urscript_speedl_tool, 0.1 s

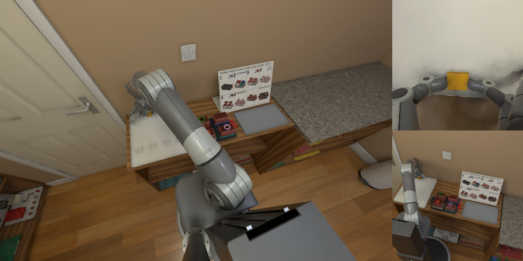R -353 780 653, -5 99 14, -94 0 -34, 35, tips 0 -30 159, 30 124 158, 0 28 161, -30 125 156. Base. Camera 790, 0 84 55, 100 0 0

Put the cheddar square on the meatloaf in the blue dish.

speedl(in_tool([0.000, 0.000, 0.000, 0.00, 0.00, 0.00]), a=5)
rq_move(222)
set_thumb([0.000, 0.017, -0.007])
set_index([0.000, -0.034, 0.024])
set_middle([0.000, -0.025, -0.025])
set_ring([0.000, -0.050, 0.040])
set_base([0.000, 0.000, 0.00])
